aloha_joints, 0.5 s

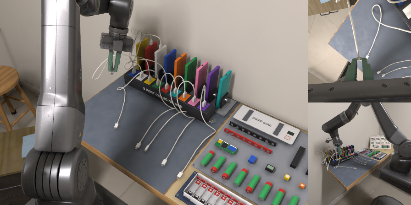R joints -32 48 66 11 87 -20, 508 258 177, -38 -3 -92, 71 -65 -27, 11. Torso joints 528. Base. Camera -119 -424 836, 58 46 -67, 60 -80 -2
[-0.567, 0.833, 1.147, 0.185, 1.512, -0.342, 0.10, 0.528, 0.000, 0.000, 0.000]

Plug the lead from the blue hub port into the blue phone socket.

[-0.281, 0.740, 1.122, 0.364, 1.292, -1.104, 0.00, 0.528, 0.000, 0.000, 0.000]
